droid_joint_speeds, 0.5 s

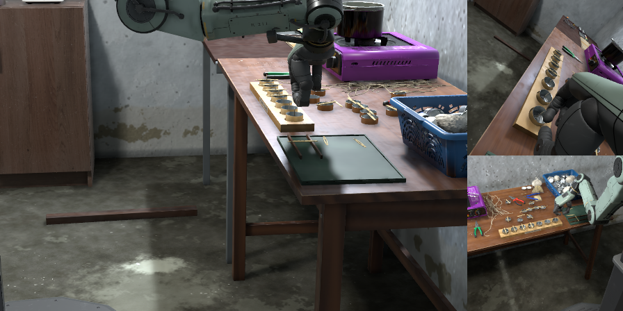R joints 17 24 73 39 -101 -93, 596 -31 60, 1 2 -100, 14 99 3, 0, tips 22 43 129, 24 71 131, 8 52 90, -13 48 79. Torso joints 675. Camera 128 -1586 480, 19 93 -31, 98 -20 1

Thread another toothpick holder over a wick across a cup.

[0.32, 0.15, -0.30, -0.08, -0.06, -0.35, 1.00, 0.000, 0.000, 0.000, 0.000, 0.000, 0.000, 0.000, 0.000, 0.000, 0.000, 0.000, 0.000, 0.000]
